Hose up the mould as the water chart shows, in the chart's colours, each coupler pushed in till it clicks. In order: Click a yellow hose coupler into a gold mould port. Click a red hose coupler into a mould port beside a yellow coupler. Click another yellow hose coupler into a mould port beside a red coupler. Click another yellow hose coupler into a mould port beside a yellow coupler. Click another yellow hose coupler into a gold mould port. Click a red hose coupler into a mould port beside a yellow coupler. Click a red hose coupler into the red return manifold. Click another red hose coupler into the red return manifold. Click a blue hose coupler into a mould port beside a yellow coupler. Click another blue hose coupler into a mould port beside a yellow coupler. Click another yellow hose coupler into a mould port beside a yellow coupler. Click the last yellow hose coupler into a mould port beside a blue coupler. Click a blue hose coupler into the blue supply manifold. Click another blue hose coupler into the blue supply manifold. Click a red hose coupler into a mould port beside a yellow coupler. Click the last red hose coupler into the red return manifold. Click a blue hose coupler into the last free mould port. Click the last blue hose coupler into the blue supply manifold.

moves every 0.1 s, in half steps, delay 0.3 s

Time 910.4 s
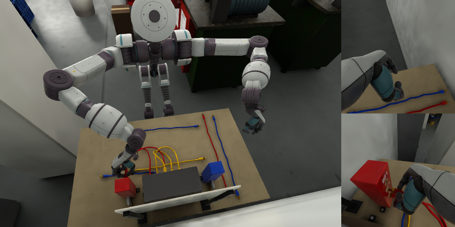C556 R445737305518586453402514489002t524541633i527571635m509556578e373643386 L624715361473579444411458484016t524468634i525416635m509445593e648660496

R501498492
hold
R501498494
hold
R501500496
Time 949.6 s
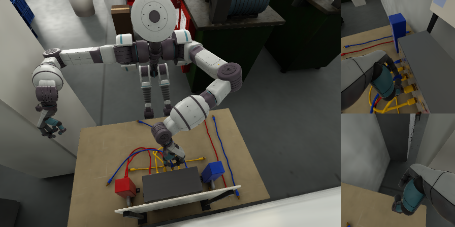C556 R346715355545579457411542484016t524533633i525584635m509554593e306686488 L506731319472588461408464483003t526459633i528429635m509444578e579644404

L501502494
L503502496
L503504496t501491496i501509495
L503504494t501489495i501511494
L501502494t502487494i502513493
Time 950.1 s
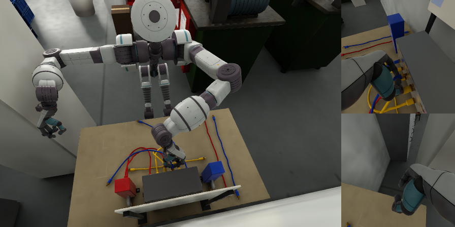C556 R346715355545579457411542484016t524533633i525584635m509554593e306686488 L506731317472588461408464483003t526459633i528429635m509444578e578644404

L501498492t503485493i503514492
L501498492t504483492i503516490
L502498490t504482492i503518489
Li501519488
Lt505482491
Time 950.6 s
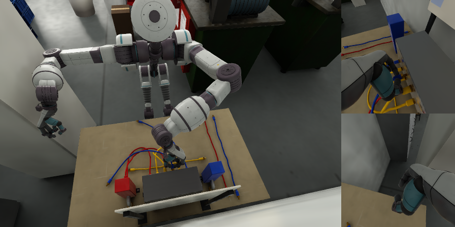C556 R346714355545579457411542484016t524533633i525584635m509554593e306686488 L506731317472588461408464483002t525458632i529429635m509444578e578644404

Li504518489
hold
L501502496
L499502504
L498502512
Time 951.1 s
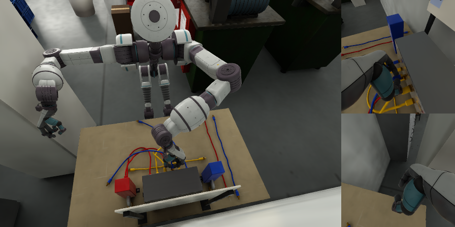C556 R346714355545579457411542484016t524533633i525584635m509554593e306686488 L506731317472588461408464484001t523458632i527429635m509444578e578644404

L497500518t505483492i503516490
L497498516t504487495i502513493m500500499
Lt503492497i500510495
Lt503493497i499509495
Lt503491497
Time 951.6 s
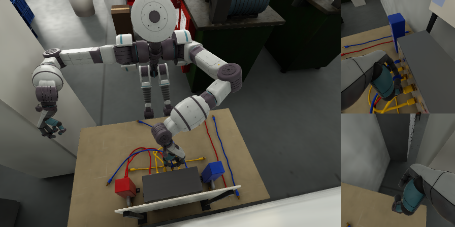C556 R346715355545579457411542484016t524533633i525584635m509554593e306686488 L506731319472588461408463484002t525458632i530429635m509444578e579644404

Lt502492497i501508496m500500501
hold
L500500500
L503502494500502500500
L506504489500504500500
